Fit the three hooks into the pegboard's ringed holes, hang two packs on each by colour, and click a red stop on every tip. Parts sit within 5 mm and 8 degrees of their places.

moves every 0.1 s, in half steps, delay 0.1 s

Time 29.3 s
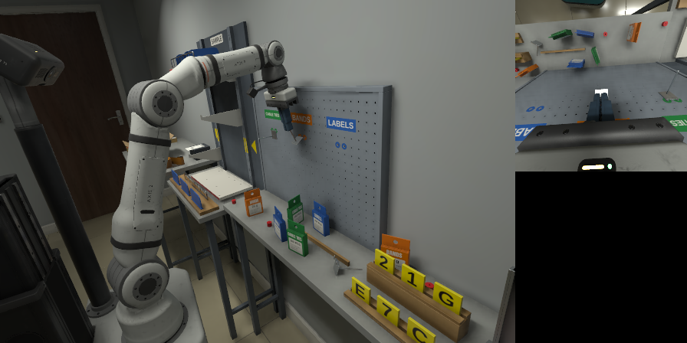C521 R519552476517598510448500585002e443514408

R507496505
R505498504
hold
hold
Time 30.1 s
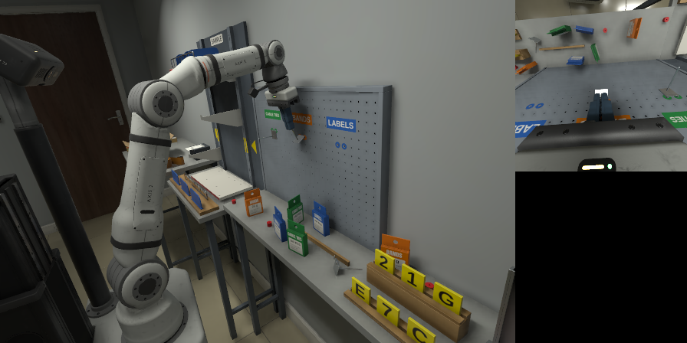C521 R520552476520597512448500585002e442514407

R497510497512500479500
R497510497512500479500
R497510497511500481500
R496512499511500481500
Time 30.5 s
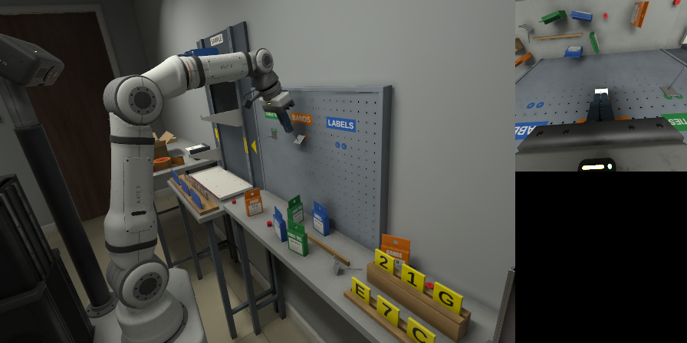C521 R519554476535592520449501586002e433510400

R496514499511500481500
R494518498511500481500
R495528496510500484500
R493540495507500488500
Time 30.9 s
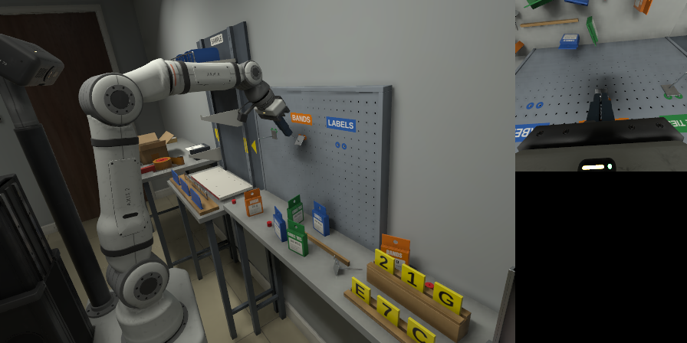C521 R518557476550582529449501586002e424508391

R497548497505500493500
R500552500501500498500
R504546501
R506538502
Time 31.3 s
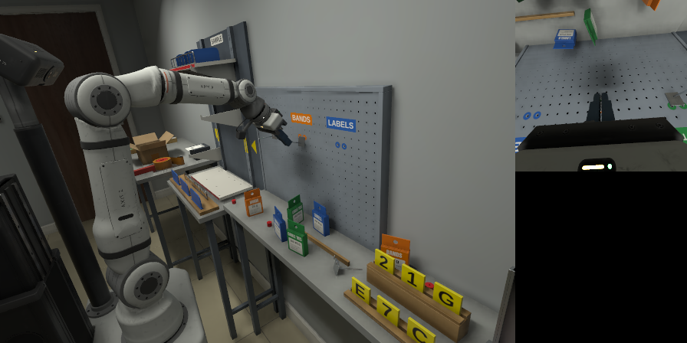C521 R518565475555577533448500586003e422508390

R504524501
hold
hold
R504514501497500503514
R504512501
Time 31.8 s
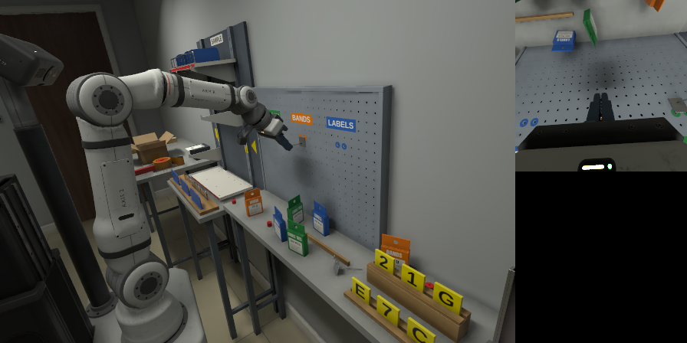C521 R518568475555577533449500586002e423508390

R504510501
R502496501
R488484491
R479478486500500500526
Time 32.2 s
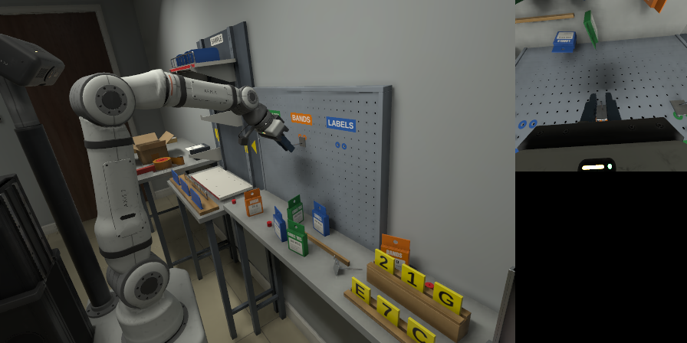C521 R518568475554578532449501586016e423508391

R473478480499500502500
R475482470501502504500
R484504443499506515500
R495528413497510525500
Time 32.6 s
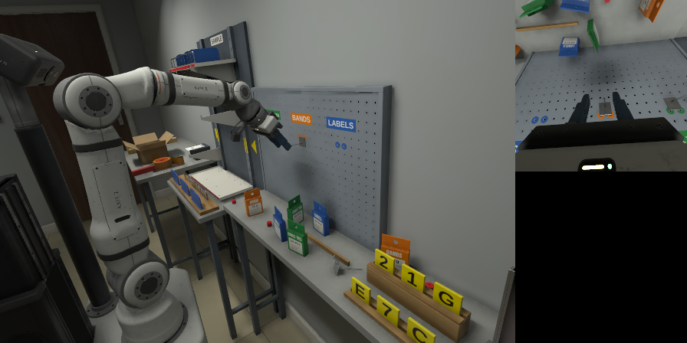C521 R513565470553579531449499586042e419507386

R510550395497516531500
R521564389498520535500
R531574390497522537500
R538578395495524537500
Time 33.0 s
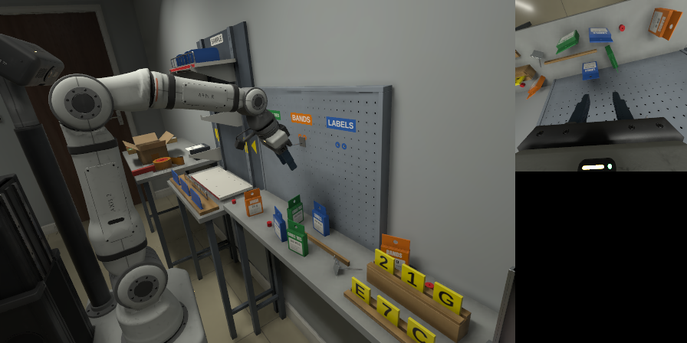C521 R516576448536590525461490592042e417507384

R542582401494524534500
R547584406492524533500
R550586410490524535500
R553586413488524534500
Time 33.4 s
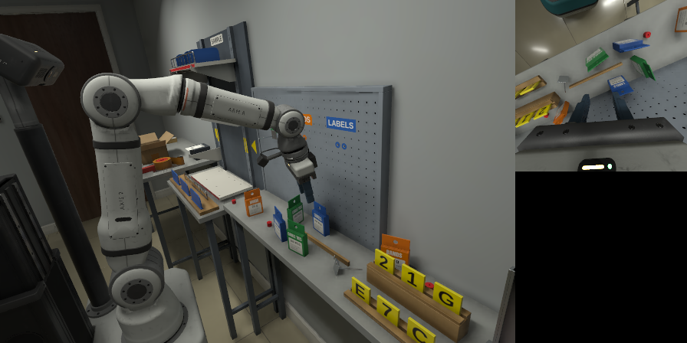C521 R525593427515598516480487597042e430508388

R554588415486524533500
R554588422487522531500
R548582432485518529500
R539570444487514523500
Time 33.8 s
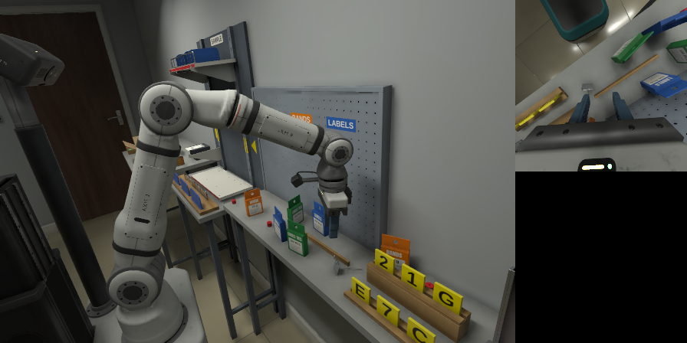C521 R537612410493600506499494600042e455515390

R524550464491508514500
R511534481495504507500
R503516492
hold
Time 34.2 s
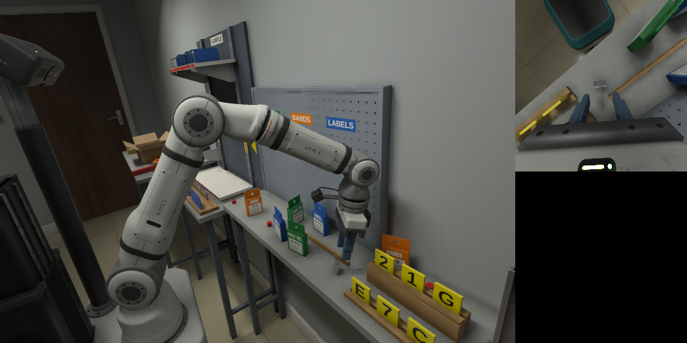C521 R542622403483599501505500600042e469523390

R500498500500500500500
hold
hold
R500514500500500500472
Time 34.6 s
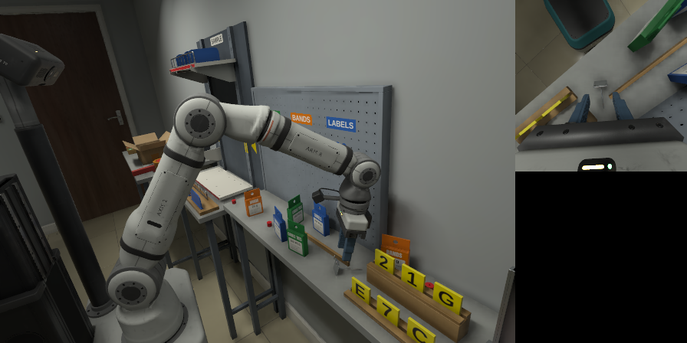C521 R542622403483599501505500600042e470523390

R500530500
R502546501499498502500
R502550501
R502542501498498499500
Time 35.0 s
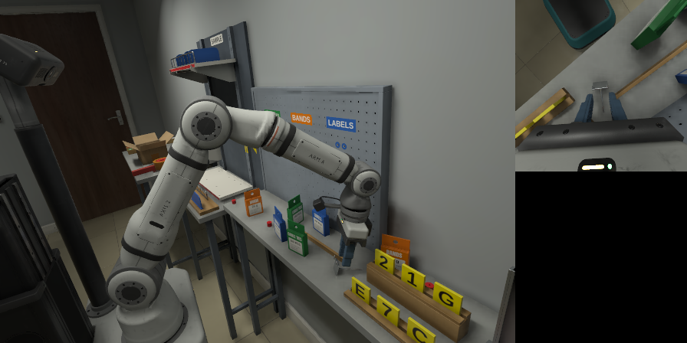C521 R542629403482598501505500600024e472525391

R500530500
R500518500
R500512500500500500486
hold
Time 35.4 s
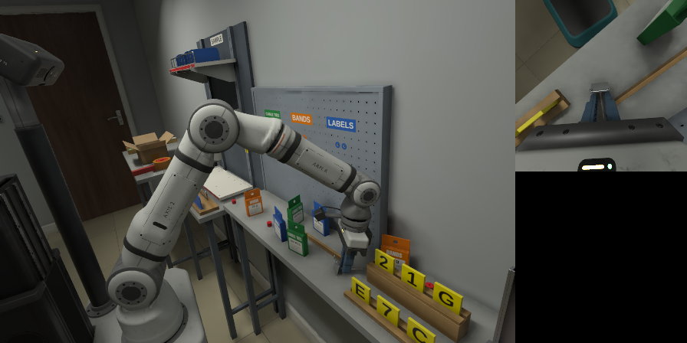C521 R543635403483599500504501600014e475527391

hold
R500500500
R500498500
R500490500504498499500
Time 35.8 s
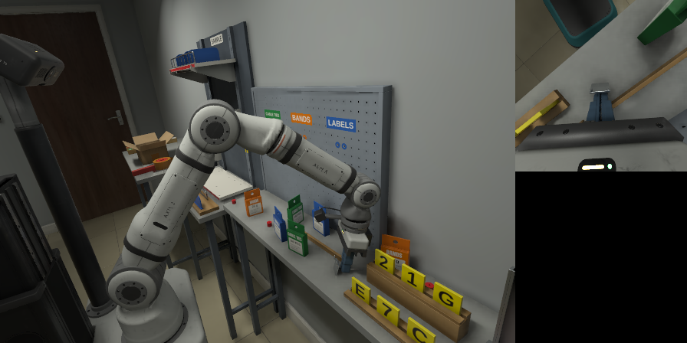C521 R542636403483598500504501600002e476527391

R497480501509492499500
R490474505521480495500
R484472509536468490500
R480470514549460484500
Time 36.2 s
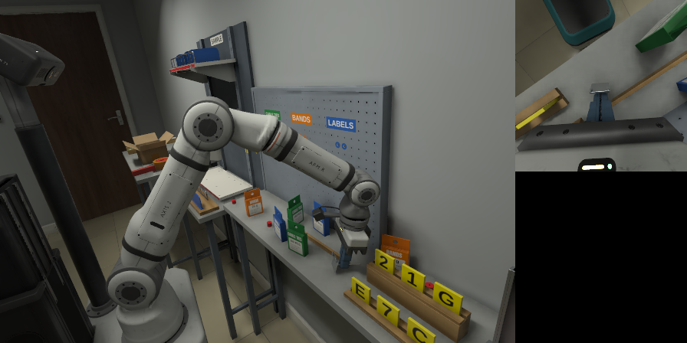C521 R541632404485598509494490599002e473525390

R479472518555454477500
R478474520554450473500
R478478520552450468500
R477482522549452465500
